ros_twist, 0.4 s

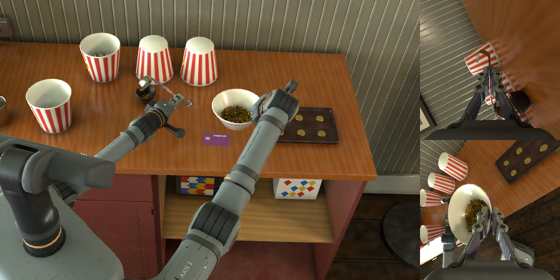R 731 91 1139, 37 51 -77, 19 -86 -48, 7. L 735 419 967, 91 32 -28, -37 25 -90, 2. Camera -90 -485 2125, 50 45 -74, 71 -70 4

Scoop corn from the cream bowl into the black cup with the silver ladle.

right_twist: {linear: {x: 0.000, y: 0.000, z: 0.000}, angular: {x: 0.00, y: 0.00, z: 0.00}}
right_gripper: {position: 0.000}
left_twist: {linear: {x: 0.001, y: 0.000, z: -0.002}, angular: {x: 0.02, y: 0.01, z: 0.02}}
left_gripper: {position: 0.000}
